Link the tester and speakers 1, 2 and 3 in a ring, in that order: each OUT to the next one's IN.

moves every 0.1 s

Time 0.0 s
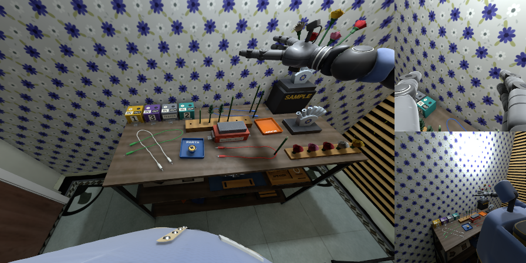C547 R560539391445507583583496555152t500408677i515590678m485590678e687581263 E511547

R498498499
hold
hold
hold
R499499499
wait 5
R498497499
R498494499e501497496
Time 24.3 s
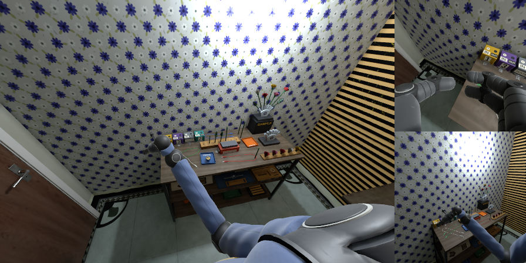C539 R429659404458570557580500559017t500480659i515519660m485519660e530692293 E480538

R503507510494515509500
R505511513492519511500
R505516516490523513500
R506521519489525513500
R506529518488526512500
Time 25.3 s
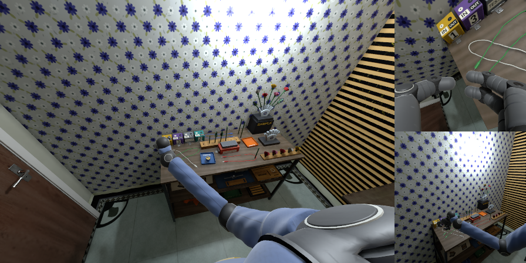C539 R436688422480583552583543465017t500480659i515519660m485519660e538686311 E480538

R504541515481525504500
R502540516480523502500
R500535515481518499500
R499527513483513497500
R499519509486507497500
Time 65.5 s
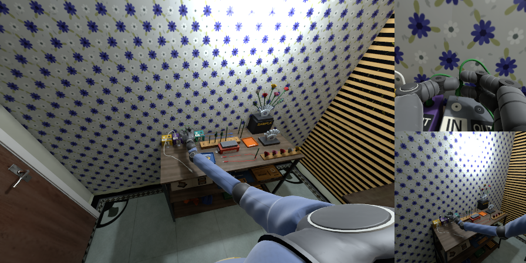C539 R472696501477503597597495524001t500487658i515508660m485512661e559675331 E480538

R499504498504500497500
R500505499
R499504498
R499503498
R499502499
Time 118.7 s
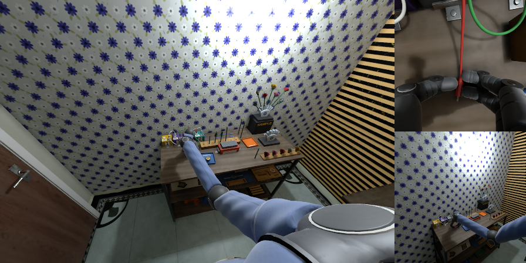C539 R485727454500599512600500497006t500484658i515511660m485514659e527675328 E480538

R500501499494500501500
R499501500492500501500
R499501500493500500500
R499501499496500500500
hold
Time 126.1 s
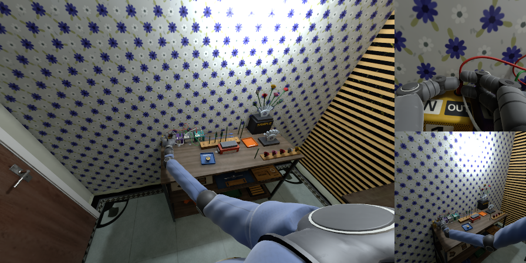C539 R432704492482506598598493518001t500487660i515509660m485512662e512675322 E480538

R501515496
R501516496
hold
hold
R501511496
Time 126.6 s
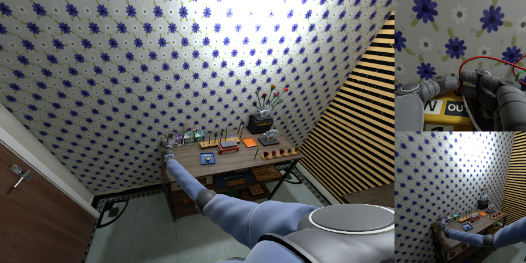C539 R431704493482506598598493518001t500487660i515509661m485512662e511674323 E480538

R501507497t500516488i500488492m500486491
R501505497t500502496i500501497m500498496
R501502496t500493499i500510499m500506498
R502500493t500492500i500511500m500507499
R503496488t500492500i500510501m500508500e508505495
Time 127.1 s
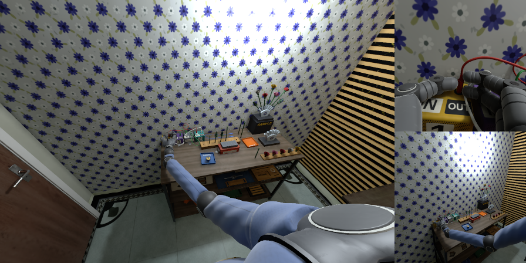C539 R432704491482508598598493518008t500484658i515514659m485515660e513676320 E480538

R508493480500500500500t500497500i500504501m500506500e515510488
R515490475499501500500e520515481
R527488472496501500500i500499500
R537485472494502500500m500499500
R546483474493503500500m500498500
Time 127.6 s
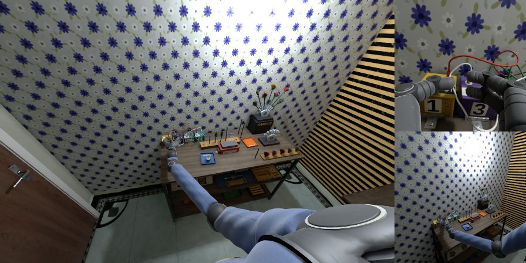C539 R444700478484514598598494517019t500479659i515520660m485521660e527686307 E480538

R551483477492503501500e535515478
R555483479491504501500e535512481
R556483480491504500500m500499500e532509483
R556484481491504500500e529508484
R556484481491504500500e528506486
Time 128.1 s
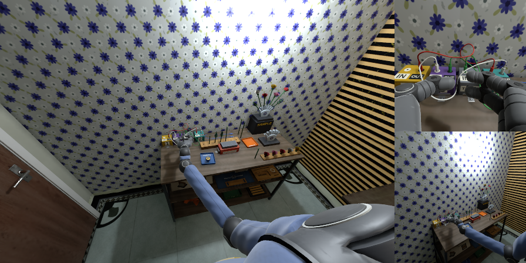C539 R473692466490531595599497512018t500479659i515519660m485519660e545693295 E480538

R557483482491505500500e527505488
R556483482492505500500e526503489
R556485482492505500500e526502490
R557484482492505500500e525501491
R557484482492505500500e525501491
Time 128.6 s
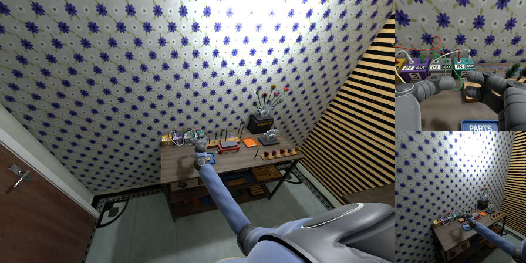C539 R505684456497545589600499504018t500479659i515519660m485519660e560695288 E480538

R556484481492504500500e524500491
R556484481493505500500e523500491
R556484481493505500500e519500491
R557484482493505500500e514500491
R557484482493505500500e507501490
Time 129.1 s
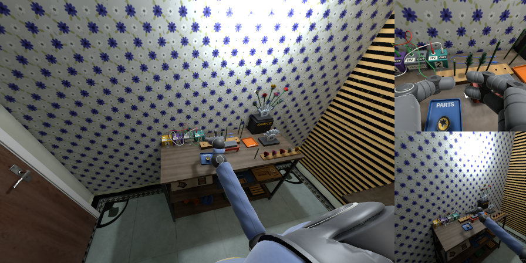C539 R536677446503557582600500497018t500479659i515519660m485519660e571695281 E480538

R556485481493504500500e497503489
R555485481494504500500e487504491
R549487483495504499500e481504495
R539489486496504499500e481502500
R527492490497503500500e488500503
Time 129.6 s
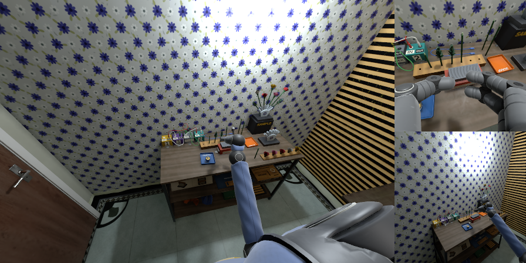C539 R563670436508565576600499490018t500479659i515519660m485519660e562697276 E480538

R518494493497502500500
R511496496
hold
hold
hold
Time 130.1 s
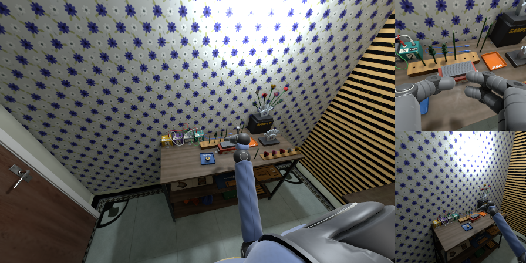C539 R568669434509567574599499489018t500479659i515519660m485519660e561697277 E480538

B503497500
B510489500
B520478501
B529468501
B535462501
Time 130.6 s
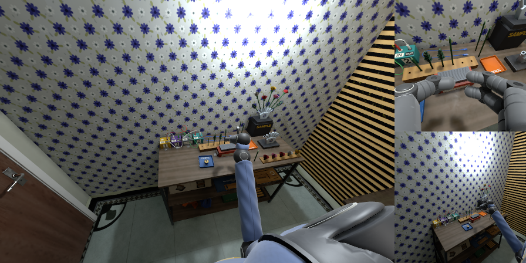C539 R569669436509567574599499489018t500479659i515519660m485519660e561698279 E480538

B537460501
B535462501
B529467501
B521476501
B511488500
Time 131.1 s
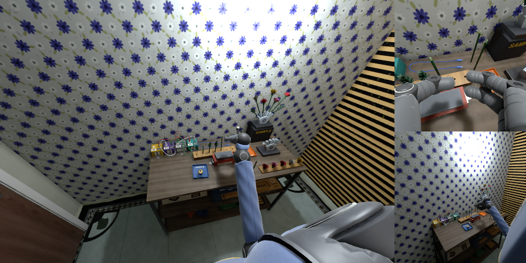C539 R568670433509567574599499489018t500479659i515519660m485519660e561697274 E480538

hold
hold
R499498499
hold
hold
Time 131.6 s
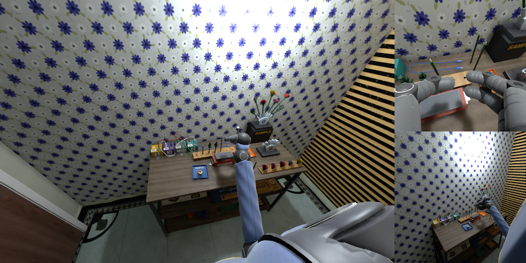C539 R569669435509567574599499489018t500479659i515519660m485519660e562697278 E480538

hold
hold
hold
R499497501499495496500t500498500i500502500m500502500
R499498506497490492500
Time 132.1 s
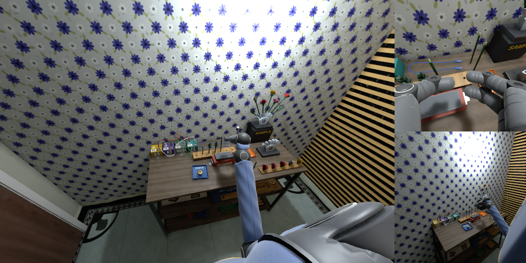C539 R569669435508567574600497492018t500479659i515520660m485519660e559697278 E480538

R499499510495486489500m500502500
R500498512495482486500
R501499514494478484500
R501499516493475482500
R500501518493475482500
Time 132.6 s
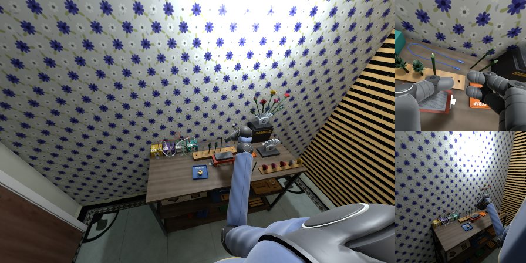C539 R569670442501574568591471530022t500477659i515521660m485521660e538693292 E480538

R501503519493475482500
R501505520492474483500
R501506522492473484500
R500509524492473484500
R500513526492474485500
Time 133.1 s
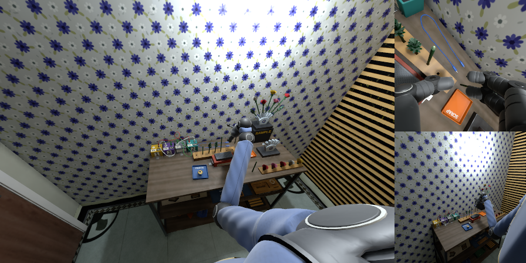C539 R569675454495583555552455573022t500477659i515521660m485521660e533684313 E480538

R500517528491474486500
R499522531489473487500
R499529535488474488500
R498536537487476489500
R498542535487480492500
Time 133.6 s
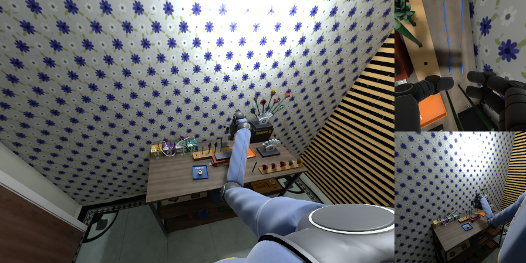C539 R569691473495594533499467594022t500477659i515521660m485521660e546673334 E480538

R498544532487485494500
R497541524489490496500
R498534516492495498500
R498525509496499499500
R499517504498500500500
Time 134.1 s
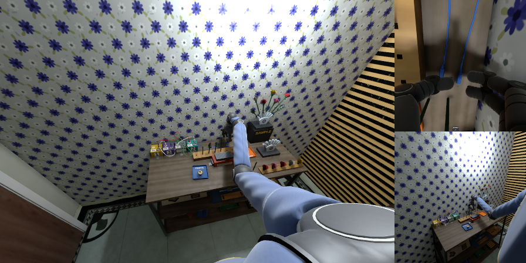C539 R568712484498599513481487597022t500477659i515521660m485521660e559659348 E480538

R499509500499500500500
hold
hold
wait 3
R499497499
hold
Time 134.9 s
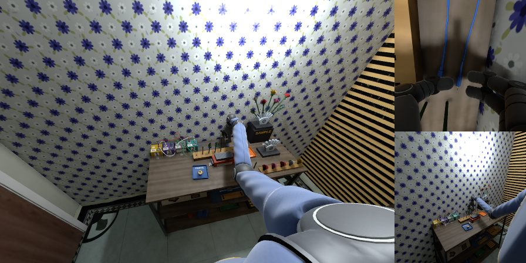C539 R568715485498599512481488597022t500477659i515521660m485521660e561658350 E480538

hold
hold
R494504497501501500500t500502499i500499500m500499500
R490510495501503500500t500506497i500496498m500496498
R488514494501503500500t500503499i500498499m500498499
R489515495501502500500t500506498i500495498m500496498
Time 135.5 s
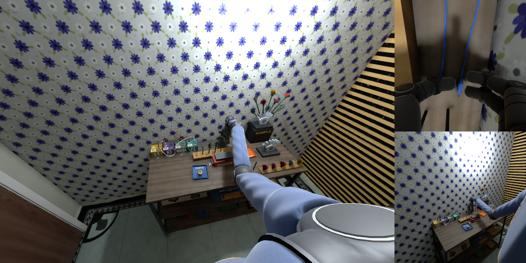C539 R565719484498599513484487598015t500481657i515519659m485519659e560661347 E480538

R491515497t500508496i500493497m500493497
R495513499t500499501i500500501m500500501
R501509500t500495503i500503502
R505505500m500504503
R509502501
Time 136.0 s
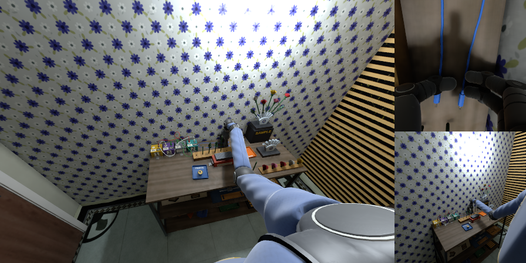C539 R564726484498599513484487598015t500481658i515518660m485518659e561661347 E480538

R512501501t500498501e512490509
R514499501
R514500501
R511500501
R508499500t500498501
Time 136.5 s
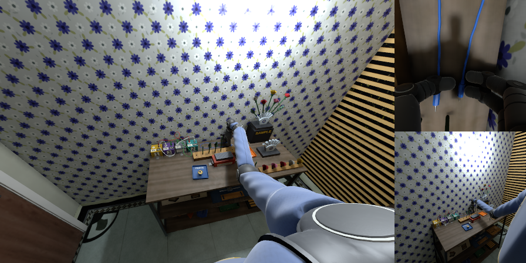C539 R570727486498599513485487598016t500480658i515519660m485519660e565658349 E480538

R503500499
R498500498
hold
hold
hold
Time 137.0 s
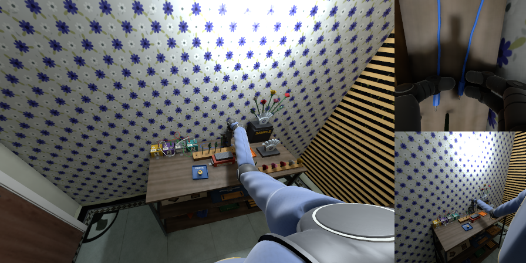C539 R571727486498599513485487598017t500479658i515519660m485519660e566658349 E480538

R499500497500500500500
R499500495498500500500
R499501494496499500500
R499501495494499499500t500499501
R499500496495500499500
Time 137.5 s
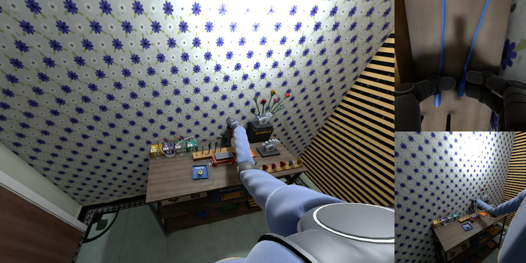C539 R571727485498600508484492598016t500480658i515519660m485519660e565655352 E480538

R499499497
Rt500504501i500495500m500495500
R500498498500500500500
Rt500504500i500495500m500495500
R499499498t500504500i500495500m500495500
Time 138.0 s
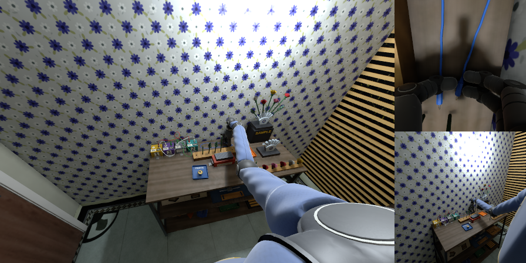C539 R571727484499600504484496599008t500484659i515514660m485514660e565654353 E480538

Ri500495500m500495500
Rt500499500i500495500m500499500
Ri500495500
R499500498i500494499m500501499
Ri500494499
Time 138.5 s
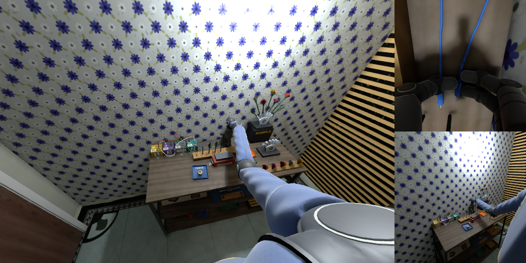C539 R571727484499600504484496599005t500483658i515509661m485513660e565654353 E480538

Ri500499499m500499499
Rt500503499i500498498m500497499
Rt500506498i500496497m500494498
Rt500508496i500494496m500493497
Rt500507497i500494497
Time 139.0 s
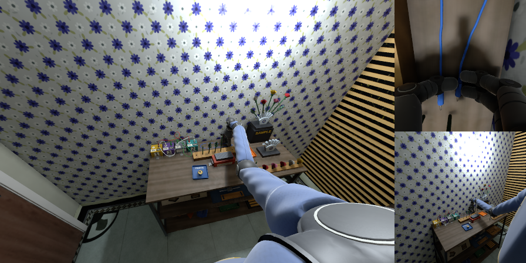C539 R571727484499600504484496599003t500485658i515508660m485512660e565654353 E480538

hold
hold
R499491498
R498482498501500500500
R496473497502500500500
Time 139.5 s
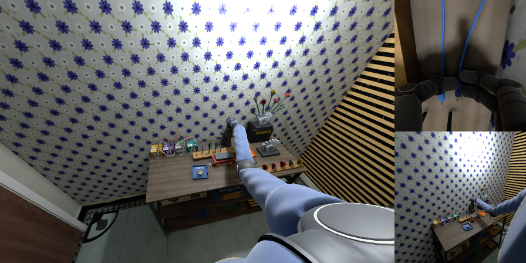C539 R570725484499600505484495599003t500485658i515509660m485512660e564655352 E480538

R495468496503501500500
R494462496504501500500
R494456497505501501500
R492451496506504502500
R490447495507507502500
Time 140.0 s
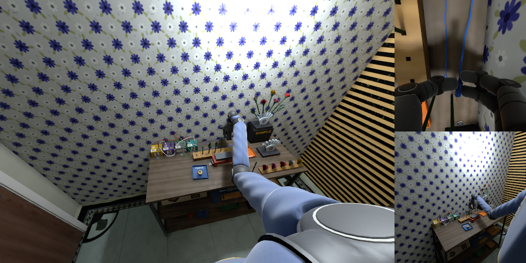C539 R568703483498599514488486598003t500485658i515509660m485512660e556660348 E480538

R486442494507509503500
R483440492507511504500
R479442490508512504500
R475444488510514505500
R471445486512517508500
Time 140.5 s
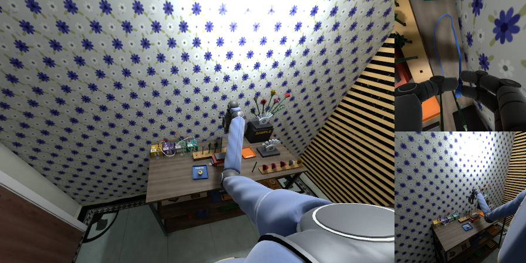C539 R558673479495595531510470595003t500485658i515509660m485512660e541664343 E480538

R469447484513519510500
R469448483513519512500e475509485
R469448482513518513500e476507486
R471447482513518515500e479507486
R475446483513519517500e483506487
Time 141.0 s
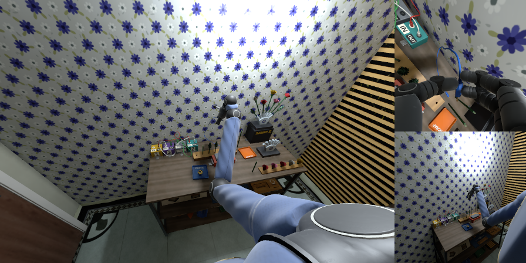C539 R544647471490584553545456577003t500485658i515509660m485512660e527670334 E480538

R482443484514519518500e484504490
R489441485514518519500e484501493
R498440489513516520500e482495501
R504439493512513519500e480488508
R509440496510511518500e480482515
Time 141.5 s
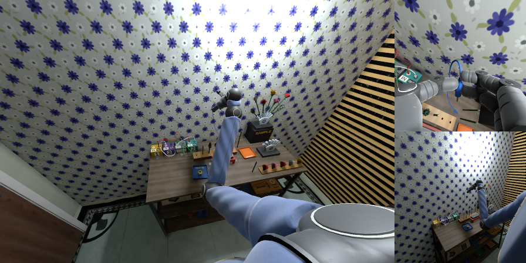C539 R539613465485562577583465544003t500485658i515509660m485512660e517669333 E480538

R511439498509510517500e482477520
R508439499508509516500e484476522
R505439498508509516500e488476522
R502439497508509517500e488476520
R500438497508507516500e488475520
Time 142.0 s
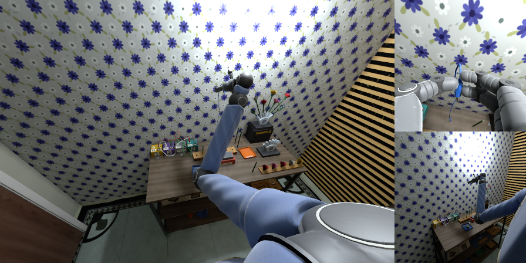C539 R543580465482543588596490525003t500485658i515509661m485512660e507655344 E480538

R497439497509504512500
R494440496509502507500
R491441494509501504500
R490444493508501502500
R487449491507500501500
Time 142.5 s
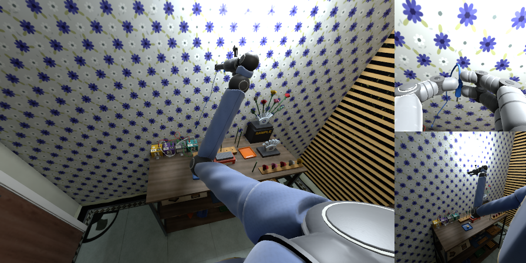C539 R540548463481527594598500520003t500485658i515509661m485512660e505642355 E480538

R485454488507500501500
R479461485507500501500
R475468483505500501500
R472475480503499501500
R469481478502499500500e512503503
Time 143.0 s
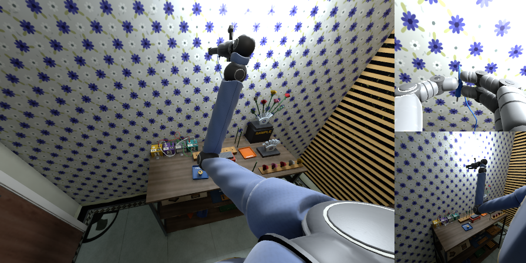C539 R529528456481518597598500519003t500485658i515509661m485512660e514640360 E480538

R465488475
R462495472
R460504470500498500500
R458513468499498500500
R457521466498497500500
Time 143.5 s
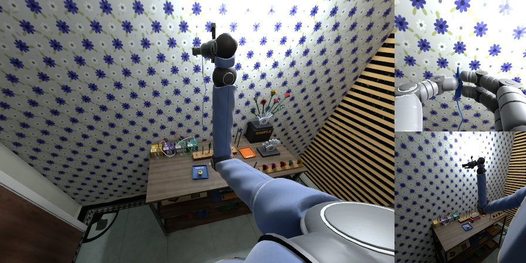C539 R508529442481518597598499519003t500485658i515509661m485512660e534645361 E480538

R458530466496497499500e508521484
R459538466496496499500e505525479
R461544466495496499500
R465550468494495499500
R468551469494495499500
